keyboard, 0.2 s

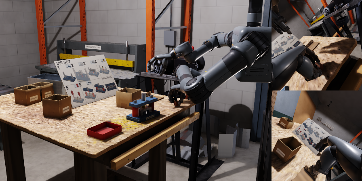R 120 299 1689, -38 92 8, -87 -38 32, 63, tips 16 7 124, 27 86 125, 6 86 124, -13 40 67. L 241 465 1584, -9 98 15, 54 17 -83, 23, tips 16 -27 123, 25 -66 124, 6 -66 125, -14 -61 121. Base. Camera 499, 0 24 97, 100 0 0

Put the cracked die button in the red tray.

R> x1 L> a17 r26 s2 q2 j1 x15 thumb 1 -2 0 index -1 2 -1 middle 0 2 0 ring 0 2 0
